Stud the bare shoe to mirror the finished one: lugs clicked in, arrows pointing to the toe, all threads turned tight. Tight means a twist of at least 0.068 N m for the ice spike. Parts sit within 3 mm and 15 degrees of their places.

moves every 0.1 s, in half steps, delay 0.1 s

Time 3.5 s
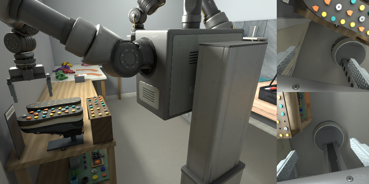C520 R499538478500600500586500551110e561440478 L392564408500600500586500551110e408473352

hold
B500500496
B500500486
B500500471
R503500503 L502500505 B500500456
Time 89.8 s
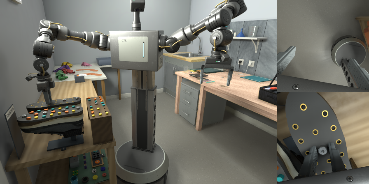C520 R369595472500600500476500597025e360498527 L592564449500600500406500533110e625473496

R500500500500516500500
R500500500500558500500
R500500500500592500500
R500500500500610500500
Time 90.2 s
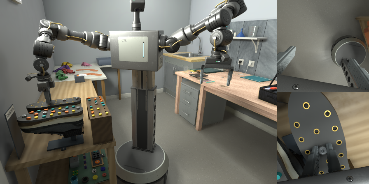C520 R369595472500600500483500599016e360498527 L592564449500600500406500533110e625473496

R500500500500614500500
R500500500500614500500e494512504
R500500500500614500500
R500500500500614500500
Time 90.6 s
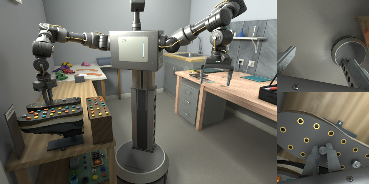C520 R369595472500600500558500581016e358502528 L592564449500600500406500533110e625473496

R500500500501614498500
R500500500501612498500
R500500500500614500500e500502500
R500500500500614500500
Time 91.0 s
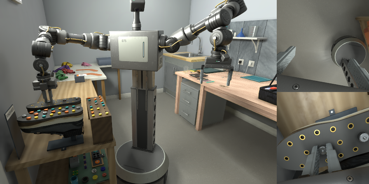C520 R369595472500600500599500515016e357506528 L592564449500600500406500533110e625473496

R500500500500614500500e499498502
R500500500498616499500e499496502
R500500500500614500500
R500498500500614500500e499496502
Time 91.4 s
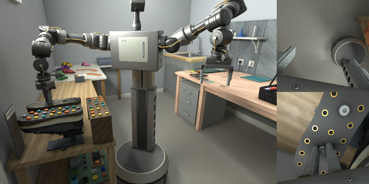C520 R369596472500600500580500440016e357506528 L592564449500600500406500533110e625473497

R500498500498612499500
R500498500500614500500e500500500
R500498500501614498500e499498502
R500498500498614499500
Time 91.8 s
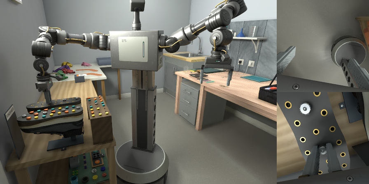C520 R370596472500600500512500401016e357506528 L592564449500600500406500533110e625473496

R500498500500614500500e499496502
R499498502500614500500e503492499
R499498502500614500500
R499498502501614498500e498496504
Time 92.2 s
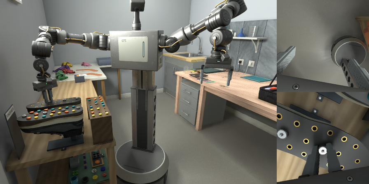C520 R370596472500600500438500422016e357506528 L592564449500600500406500533110e625473496

R500498500501614498500
R500498500500616500500e499498502
R500498500500614500500e499498502
R499498502500612500500
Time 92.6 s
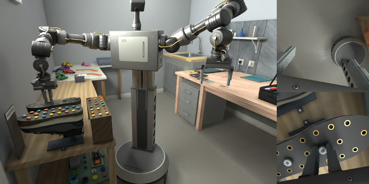C520 R369596472500600500400500491016e357506528 L592564449500600500406500533110e625473496

R499498502500610500500e497508503
R499498502500592500500
R499498502500566500500
R500498500500536500500
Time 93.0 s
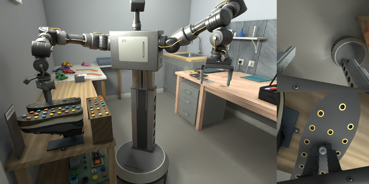C520 R369596472500600500421500561016e357507528 L592564449500600500406500533110e625473496

R500498500500514500500
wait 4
R499496502
hold
hold
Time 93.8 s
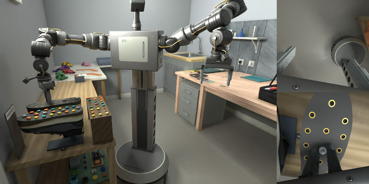C520 R369596472500600500431500573016e356508528 L592564448500600500406500533110e625473496

R499496502500488500510
R499498502500468500509
R499498502500434500500
R500500500500406500500e505480498
R502500501500390500500
